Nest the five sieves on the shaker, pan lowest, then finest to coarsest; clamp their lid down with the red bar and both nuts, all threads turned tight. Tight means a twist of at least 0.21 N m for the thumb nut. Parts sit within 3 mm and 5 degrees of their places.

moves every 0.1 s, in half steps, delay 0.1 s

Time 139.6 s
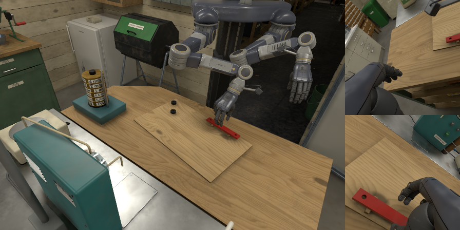C538 R566665451500600500426500433044t514517624i523576625m506577625r490540566l478539560e512601487 L642633465500600500528500596096t515512623i521394624m504394625r487393622l472396602e593617519

R501540503
R501536503
R499522502
hold
hold
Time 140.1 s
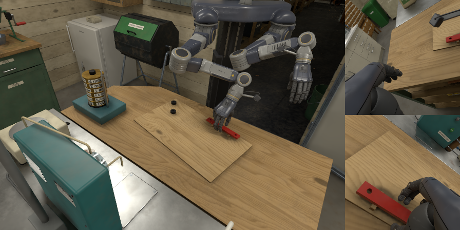C538 R566672451500600500426500433044t514517624i523576625m506577625r490540566l478539560e513605487 L642633465500600500528500596096t515512623i521394624m504394625r487393622l472396602e593617519

R502500501
hold
Rt501504500i500497500m500496500
Rt501505500i500496500m500495500
Rm500495500
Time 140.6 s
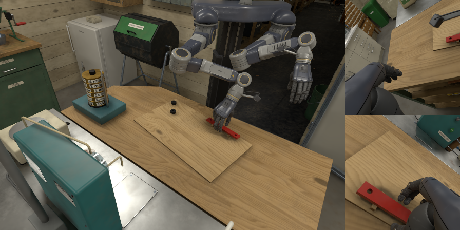C538 R566672450500600500426500433039t515520624i523574625m506574625r490540566l478539560e513605487 L642633465500600500528500596096t515512623i521394624m504394625r487393622l472396602e593617519

Rt500504500i500496500m500495500
Rt500503500i500496500m500495500
Rt500503500m500495500
Rt500503500i500496500m500495500
Rt500503500i500496500m500495500
